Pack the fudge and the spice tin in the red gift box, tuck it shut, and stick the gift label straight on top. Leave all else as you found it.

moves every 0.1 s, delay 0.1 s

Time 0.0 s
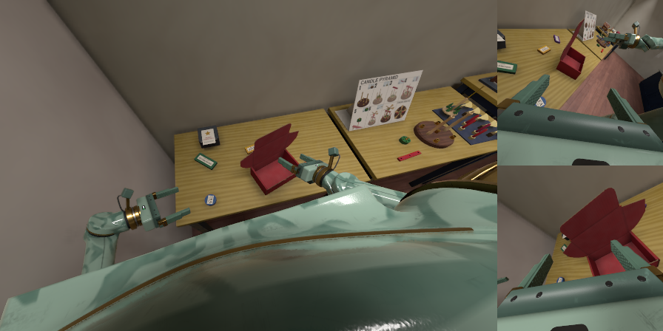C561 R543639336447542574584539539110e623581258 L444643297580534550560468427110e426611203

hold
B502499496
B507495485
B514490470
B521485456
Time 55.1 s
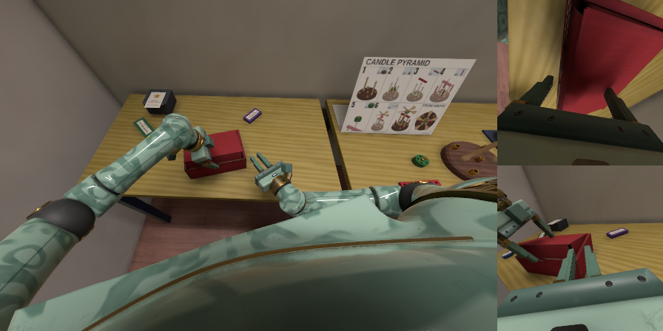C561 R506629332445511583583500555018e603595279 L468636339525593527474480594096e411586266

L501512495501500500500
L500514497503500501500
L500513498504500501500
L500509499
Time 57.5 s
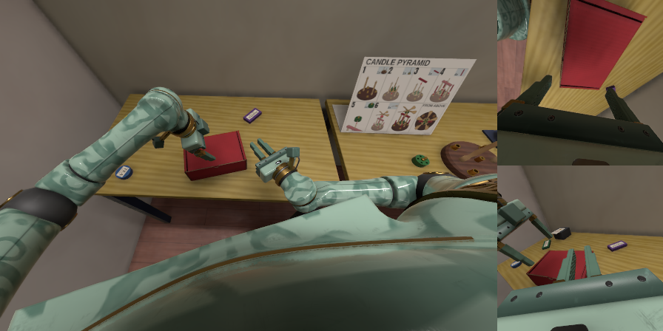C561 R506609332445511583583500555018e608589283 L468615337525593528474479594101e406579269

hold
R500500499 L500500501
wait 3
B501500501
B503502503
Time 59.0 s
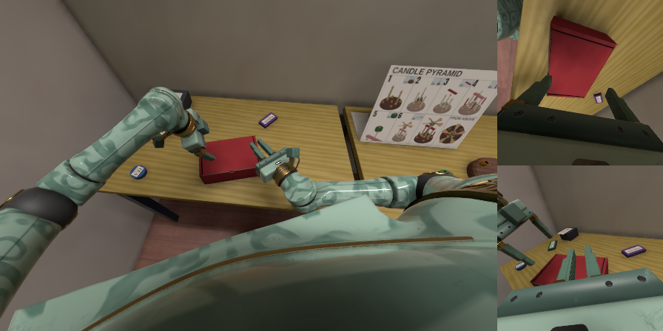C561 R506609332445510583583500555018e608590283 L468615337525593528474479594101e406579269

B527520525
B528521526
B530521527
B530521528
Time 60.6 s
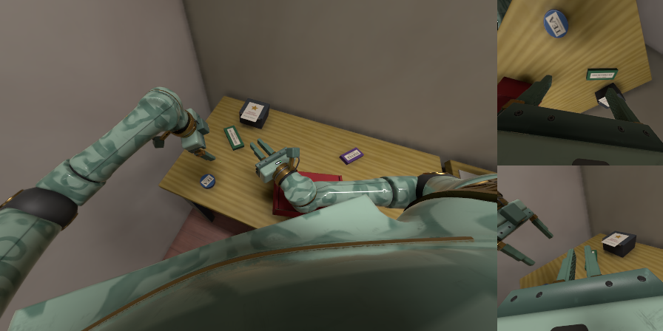C561 R506609331445511583583500555018e608590283 L468615337525593528474479594101e406579269

B505503504
hold
hold
hold
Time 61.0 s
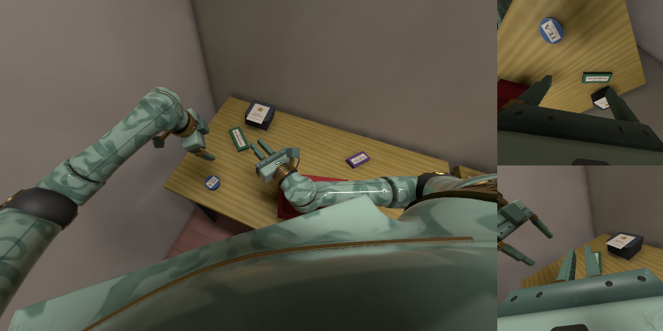C561 R506609331445511583583500555018e608590282 L468615337525593528474479594101e406579269

hold
hold
R500501502500500498500
R500503505500500495500
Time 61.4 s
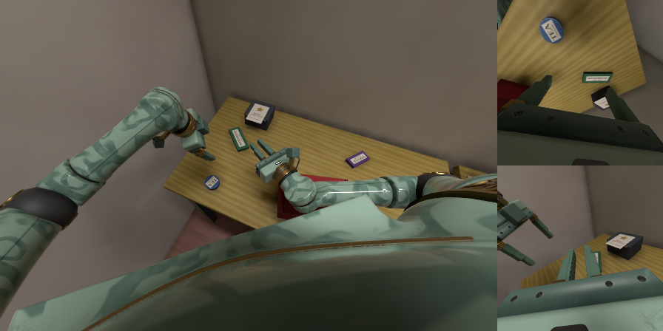C561 R506609331445511583583500555018e608590283 L468615337525593528474479594101e406579269

R500506511499500491500
R499509516499501487500
R499511520498501483500
R500512522498501481512
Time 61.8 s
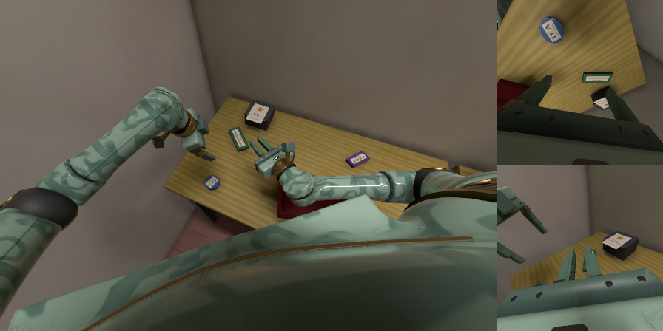C561 R506612336447518583583489555018e606589286 L468615337525593528474479594101e406579269

R500512524498501481500
R500512523498501481500
R500512523498500481500
R500512523498500480500
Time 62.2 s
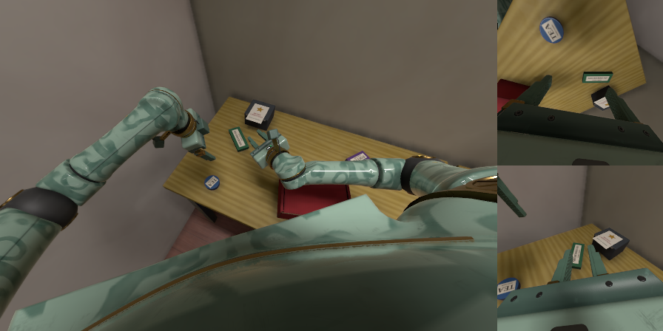C561 R506617347456534583577467554030e601588293 L468615337525593528474479594101e406579269

R501512523498501480500
R501512523498501481500
R501511523498501481500
R501511523498501481500
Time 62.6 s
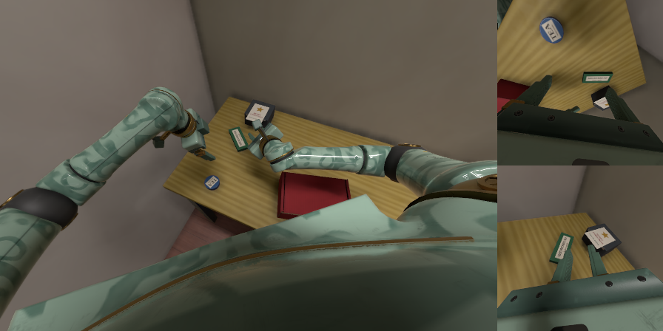C561 R506623357469547583565447555030e594586301 L468615337525593528474479594101e406579269

R501511523498501481500
R501511523498501481500
R501510523498501481500
R501510522498501481500
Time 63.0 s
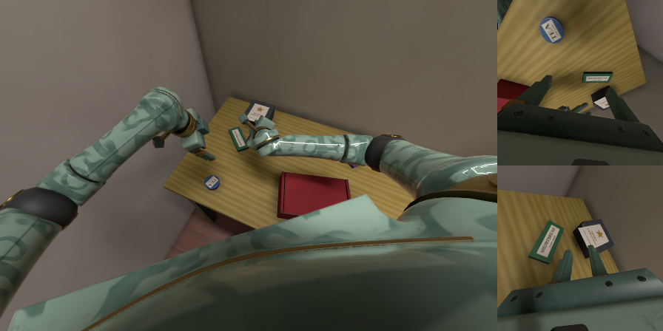C561 R506628368485556582548432555030e585585307 L468615337525593528474479594101e406579269

R501509520498501482500
R501507516499500485500
R501505512499500490500
R501503507500500494500
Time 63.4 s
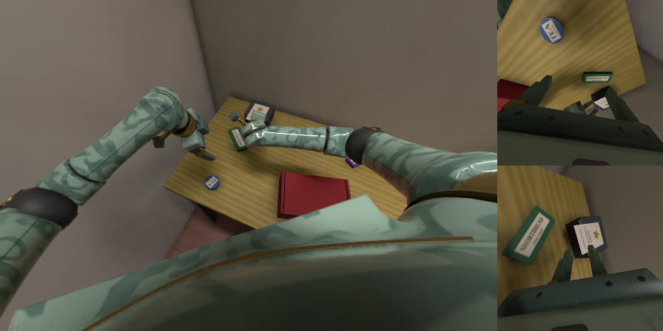C561 R507632377501559581528423556030e574584312 L468615337525593528474479594101e406579269

R501501503500500497500
hold
hold
hold
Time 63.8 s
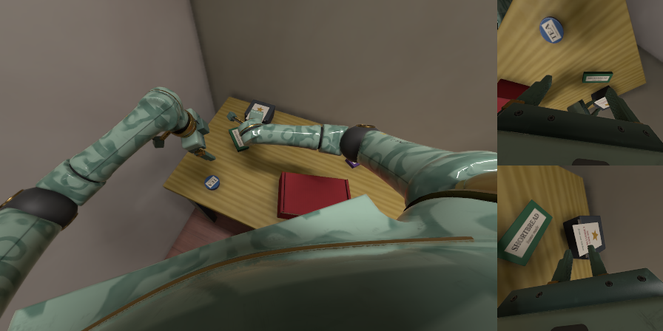C561 R507633379505559580524421557030e572584313 L468615337525593528474479594101e406579269

R500499499
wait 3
R499501502
R498503505
R497506509
R497508513
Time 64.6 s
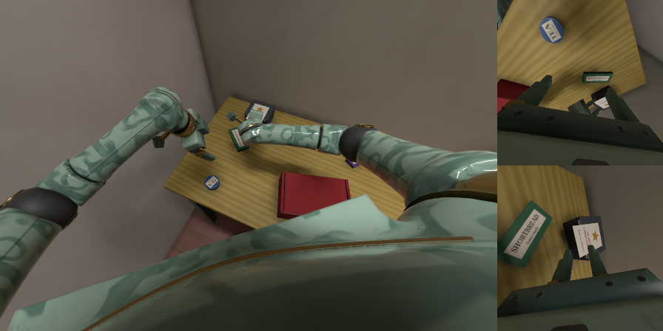C561 R507634380505559580524421557030e571584313 L468615337525593528474479594101e406579269

R497509515
R498510514
R499509512
R500508511
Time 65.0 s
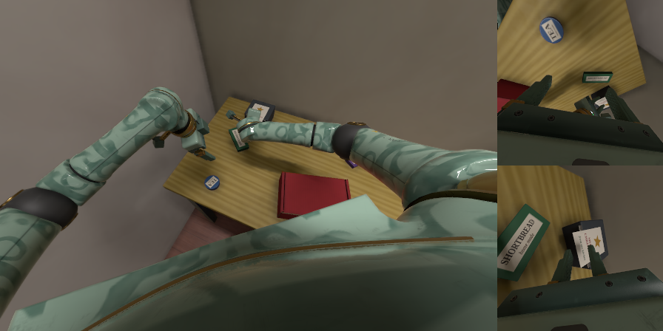C561 R506638386505559580524421557030e566583314 L468615337525593528474479594101e406579269

R501506508
R501502505500500500492
R501494503
R501487502500500500491
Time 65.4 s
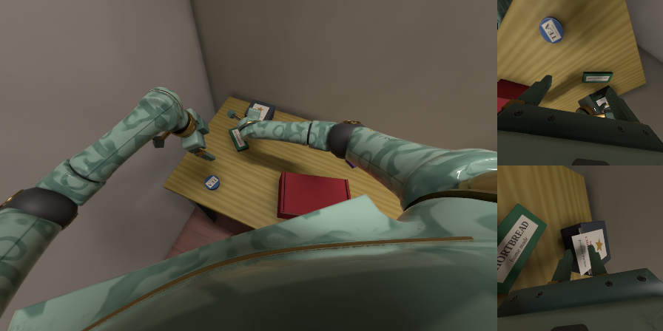C561 R506641390505559580524421557030e563583315 L468615337525593528474479594101e406579269

R501488502
R501492502
hold
hold
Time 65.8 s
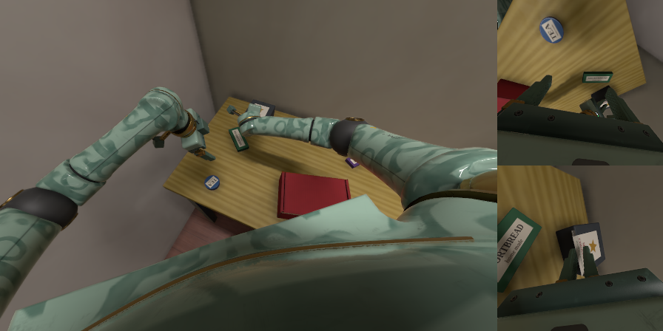C561 R506637391505559580524421557012e565581316 L468615337525593528474479594101e406579269

R500499499500500501488
hold
R500499500500500500500
R500500500
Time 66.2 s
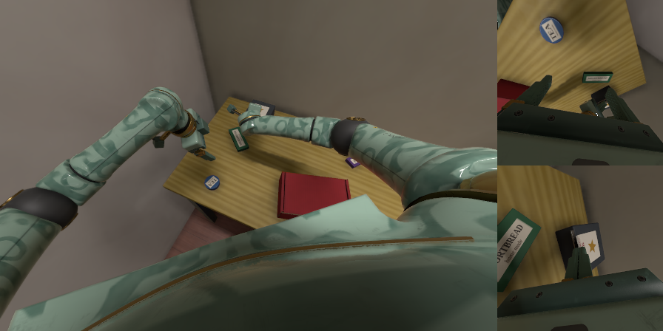C561 R506636391504559580524421557000e565581316 L468615337525593528474479594101e406579269

hold
R500497499
R500492498
R498486495
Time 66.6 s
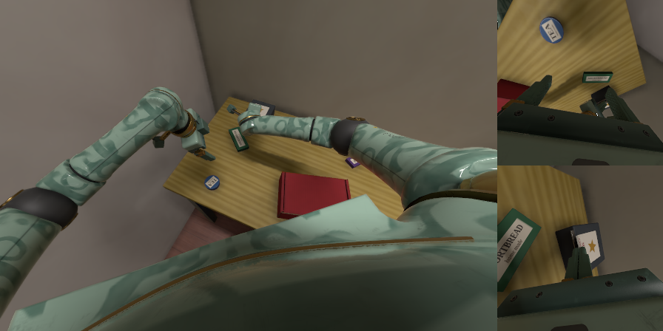C561 R506636391505559580524421557000e565581316 L468615337525593528474479594101e406579269

R497480493
R497476492
R497473492
R497474492
